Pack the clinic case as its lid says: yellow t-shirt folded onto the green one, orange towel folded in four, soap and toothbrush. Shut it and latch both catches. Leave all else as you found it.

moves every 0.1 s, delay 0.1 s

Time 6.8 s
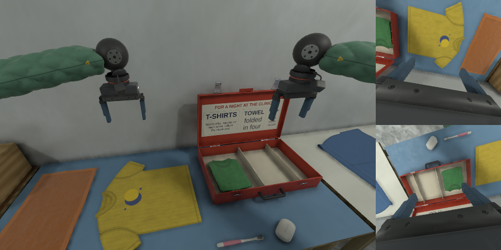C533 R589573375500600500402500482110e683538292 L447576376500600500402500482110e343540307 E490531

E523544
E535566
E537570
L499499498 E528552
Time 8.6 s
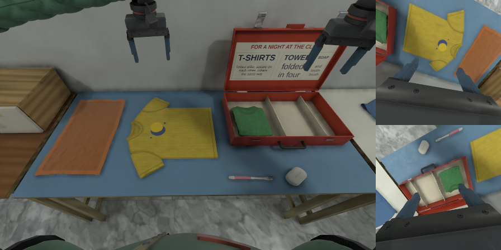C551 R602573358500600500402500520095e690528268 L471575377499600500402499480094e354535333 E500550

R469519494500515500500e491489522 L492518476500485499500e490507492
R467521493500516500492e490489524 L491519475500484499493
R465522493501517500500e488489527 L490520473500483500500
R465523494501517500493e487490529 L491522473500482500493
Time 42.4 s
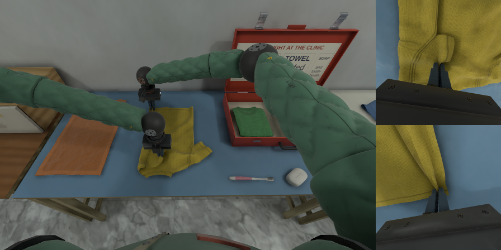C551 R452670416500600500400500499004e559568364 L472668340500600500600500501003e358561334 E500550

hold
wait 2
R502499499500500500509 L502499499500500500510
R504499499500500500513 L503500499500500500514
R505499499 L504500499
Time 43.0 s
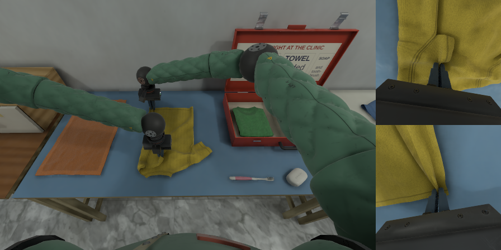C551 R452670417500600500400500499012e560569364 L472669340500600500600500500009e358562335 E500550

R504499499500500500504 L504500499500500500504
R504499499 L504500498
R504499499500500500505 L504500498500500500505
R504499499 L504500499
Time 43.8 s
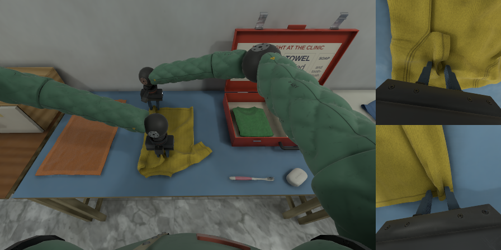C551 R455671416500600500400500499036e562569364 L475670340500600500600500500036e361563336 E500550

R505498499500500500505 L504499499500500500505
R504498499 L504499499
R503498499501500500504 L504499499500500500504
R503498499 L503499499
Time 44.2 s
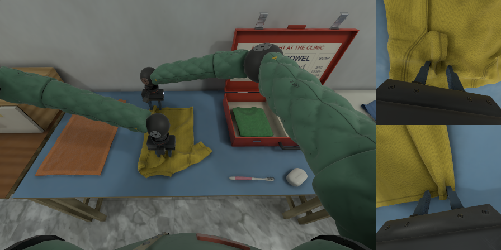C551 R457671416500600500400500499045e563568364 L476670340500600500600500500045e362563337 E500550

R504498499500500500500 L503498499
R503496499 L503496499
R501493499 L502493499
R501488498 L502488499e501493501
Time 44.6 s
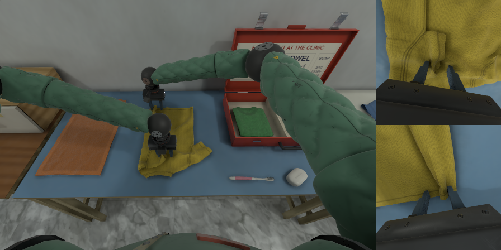C551 R458670417500600500400500499044e564567364 L477669340500600500600500500045e362563338 E500550

R502485498 L503485499e502490502
R504481499 L505481500
R506478499 L506478500
R507478499 L508479500
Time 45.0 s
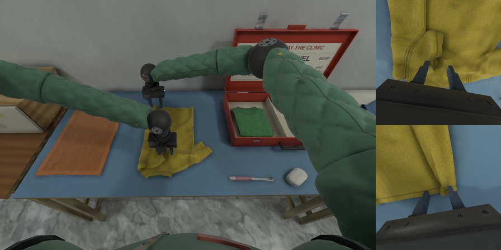C551 R458663416500600500400500499044e567563364 L478662340500600500600500500045e363558338 E500550

R507480498 L509480500
R508481498 L510481501
R510481499 L512482501
R514482499e506493500 L514484501e511493509
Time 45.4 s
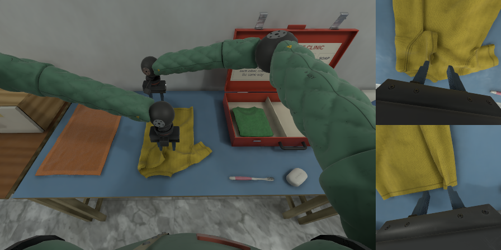C551 R461655416500600500400500499044e571558365 L482654341500600500600500500045e365554340 E500550

R517482498 L516484501e514492510
R520483498 L519484502
R523485499 L521486502
R525485499 L523487502
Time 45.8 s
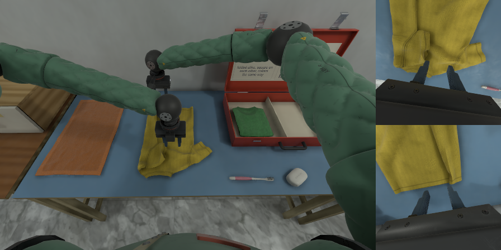C551 R469649416500600500400500499044e579553364 L489647342500600500600500500045e372551345 E500550

R528486499 L525487503
R530486499 L527488503e524496513
R530488498e521496496 L527489503e526496513
R527490498 L524491503e523498511
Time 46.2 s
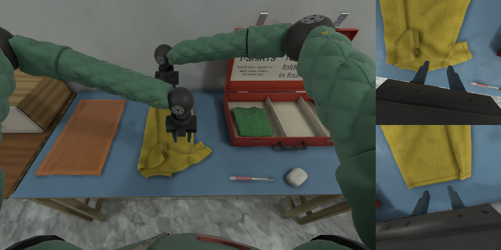C551 R481642416500600500400500499044e591547362 L499641344500600500600500500045e382547350 E500550

R522490499 L520493502e518500508
R516496498 L515497500
R512497499 L510497500
R505495500 L505496501
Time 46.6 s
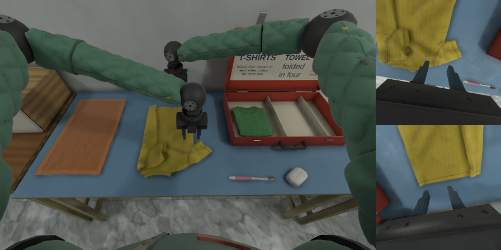C551 R489639416500600500400500499044e597545360 L507639345500600499600500500045e388546353 E500550

R502499498
hold
hold
hold
hold
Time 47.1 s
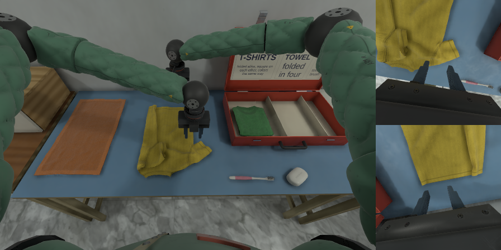C551 R490639416500600500400500499044e598545360 L508639345500600500600500500045e388546353 E500550

R500499499
hold
L500499498
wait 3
R504502499 L505503500
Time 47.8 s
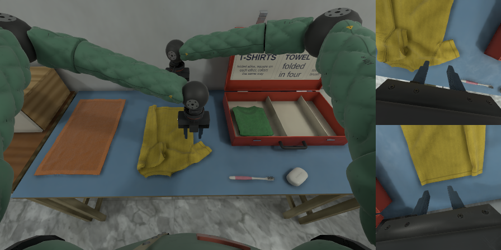C551 R490639416500600500400500499044e598546360 L508639345500600500600500500045e388546353 E500550

R509507499500500500496 L511508501500500500496
R514514498 L517514502
R517519498 L520519503501500500494
R517523498 L520523502
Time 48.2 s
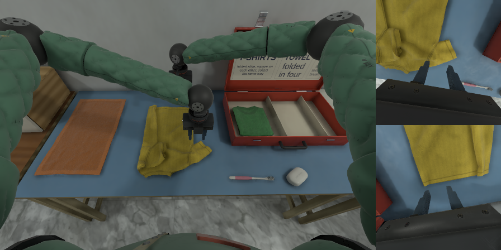C551 R494644416500600500400500499040e600547360 L513644346500600500600500500038e393549355 E500550

R515523499500501500497 L517524501
R511524498 L512524500e518516505
R508525498 L508525500e514518503
R504524499 L505525500e509521501
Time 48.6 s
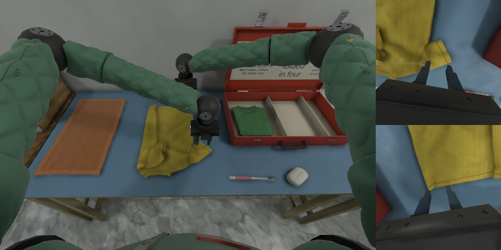C551 R500657415500600499400500500037e604555358 L519656347500600500600500500039e402558358 E500550

R502523499 L502524499e507521500
R501520498 L501520498500500500500e504517500
R501512499 L500512500e503510500
R500505499 L500505499e502505500
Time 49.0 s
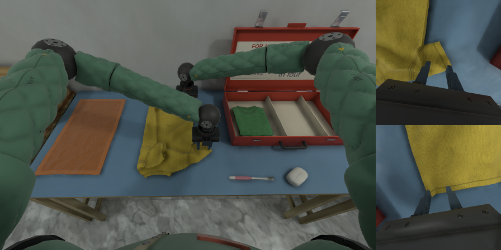C551 R501665415500600500400500500037e603560358 L520666347500600500600500500039e405564359 E500550

L500501498e501504500
Le499505499
hold
hold
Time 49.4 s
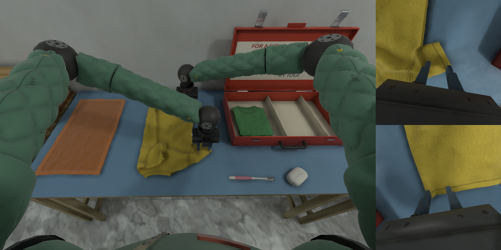C551 R501666415500600500400500500037e603560359 L520667347500600500600500500039e404565359 E500550

hold
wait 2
L499498499
hold
hold
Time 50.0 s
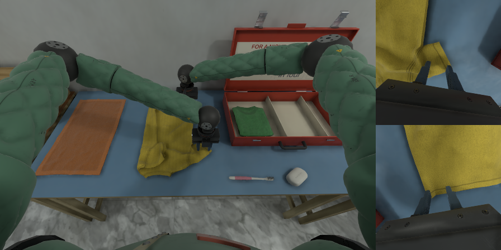C551 R501667415500600500400500500037e603560359 L520667347500600500600500500039e404565359 E500550

hold
R500500499 L500501499
R501502499 L500502499
R501504499 L500504498
R501504500501499500500 L500505498
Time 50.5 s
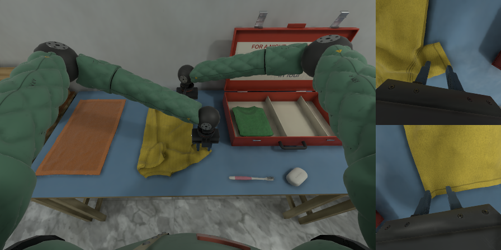C551 R501667415500600500400500500037e603561359 L520667347500600500600500500039e404565359 E500550

R501504499 L500505498
R501504499 L500504498500500500497
R501504499 L499504498500500500509
R501503499 L499503498
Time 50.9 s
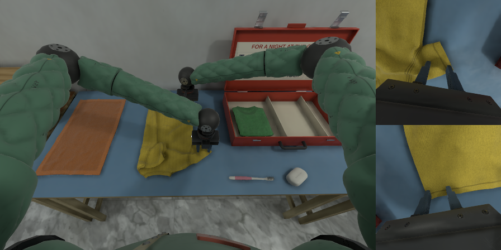C551 R502670415500600500400500499037e603562358 L520670346500600500600500500038e405568358 E500550

hold
hold
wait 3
R500499499 L500500499
R500500499 L500501499
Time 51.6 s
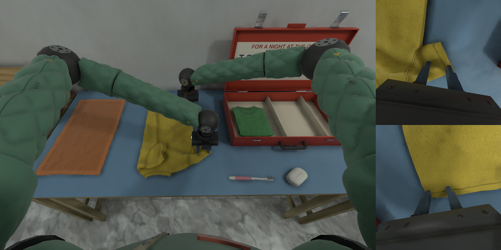C551 R502671415500600500400500499037e603563358 L520671346500600500600500500037e405568358 E500550

R500501499
R500502499
R500502499 L500501499
hold
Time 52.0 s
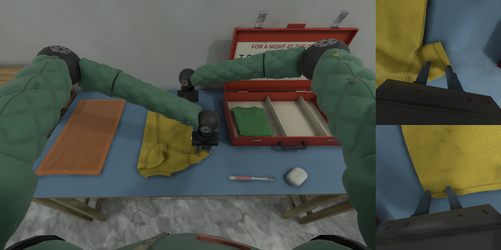C551 R502672416500600501400500499038e603563359 L520671347500600500600500500037e405568359 E500550

R499501499500500500495 L499501499500500500495
R498502499 L498501499
R497502499500500500490 L497501499500500500490
R496501499 L496502499
R496501499500500500490 L496501499500500500494
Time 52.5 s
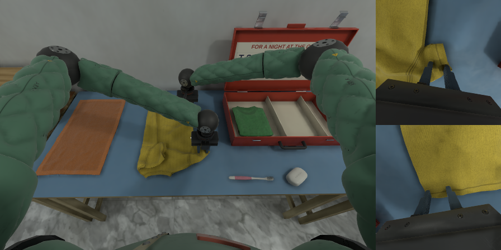C551 R501672416500600501400500499032e601563359 L519671347500600500600500500028e404568358 E500550

R496502499500500500494 L496501499
R496501498500500500490 L496502499500500500494
R497501498 L496501498
R497501499500500500493 L496501498500500500495
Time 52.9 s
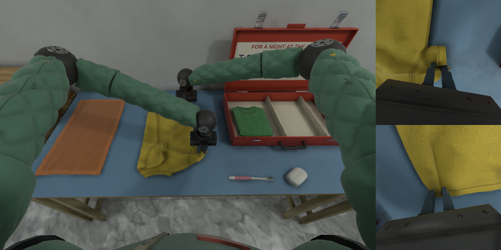C551 R500671416500600501400500499018e601564359 L518671347500600500600500500016e402568358 E500550

R496501499 L496501499
R496502498500500500496 L496501499500500500496
R496501498 L496501499
R496501498 L497502499
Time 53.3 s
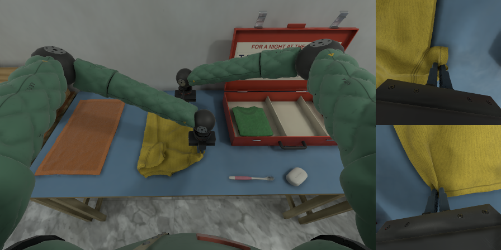C551 R499671416500600501400500499006e599564360 L517671347501600500600499501006e401568358 E500550

R496502498500500500495 L497501499
R497502498 L497501499
hold
R499501498
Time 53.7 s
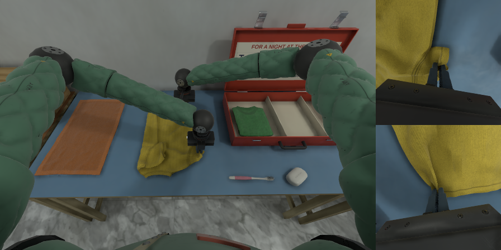C551 R497671416500600501400500500003e599564360 L516671347501600500600499501006e400568357 E500550

hold
L499502499
R500502499
L499501499
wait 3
R500501498 L499500498
R500500498500500499500 L499498497
R500499499500500498500 L500495496500500498495
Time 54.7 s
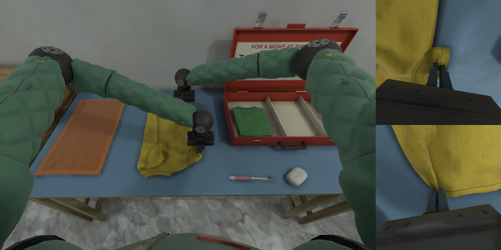C551 R497671416500600501400500500003e598564360 L515671346500600500600500501006e399568357 E500550

R499498499500500497500 L500492495500500497500
R499497498500500496500 L499489493501500497500
R499495498500500495500 L498487493501500496500
R499493499500500494500 L497486493500500495500
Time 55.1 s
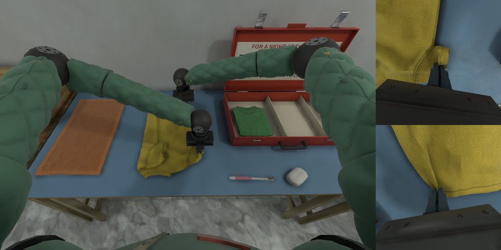C551 R497671415505600500400505500003e596562360 L515667344505600501600495501003e395567355 E500550

R499493499500500494500 L497484492500500494500
R499494499500500493500 L496482493500500493500
R499494499500500492500 L493481494500500492500e474497489
R498494499500499491500 L489480494500500492500e469494487
